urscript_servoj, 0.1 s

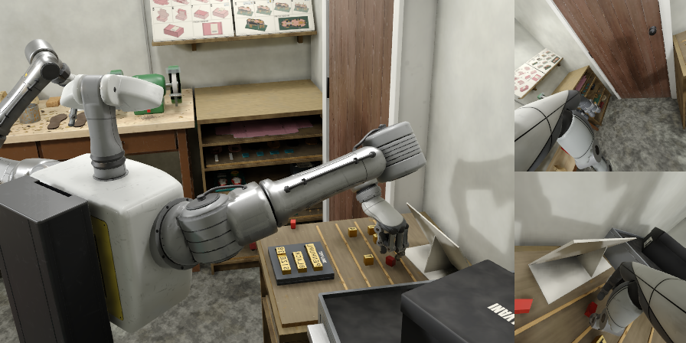R joints 95 53 -109 80 -92 94 -35, 626 -322 53, 0 0 -100, -21 -98 0, 15, tips 15 29 134, 16 73 136, 7 47 80, -11 44 71. L joints -16 82 64 124 95 -101 25, 380 558 338, 0 0 -100, -100 0 0, 104, tips 9 10 133, 25 -112 135, 6 -113 135, -11 -113 131. Torso joints 685. Camera -527 -882 823, 70 60 -39, 64 -77 -5
servoj([1.6619, 0.9252, -1.8938, 1.3991, -1.6034, 1.6424, -0.6161]) # right
rq_move(218) # right
set_thumb([0.015, 0.029, 0.134]) # right
set_index([0.016, 0.073, 0.136]) # right
set_middle([0.007, 0.047, 0.080]) # right
set_ring([-0.011, 0.044, 0.071]) # right
servoj([-0.2806, 1.4342, 1.1163, 2.1677, 1.6659, -1.7541, 0.4368]) # left
rq_move(0) # left
set_thumb([0.009, 0.010, 0.133]) # left
set_index([0.025, -0.112, 0.135]) # left
set_middle([0.006, -0.113, 0.135]) # left
set_ring([-0.011, -0.113, 0.131]) # left
set_torso([0.685])

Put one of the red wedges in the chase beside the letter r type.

servoj([1.6416, 0.9161, -1.8977, 1.3937, -1.6213, 1.6187, -0.6165]) # right
set_thumb([0.015, 0.030, 0.134]) # right
set_ring([-0.011, 0.044, 0.070]) # right
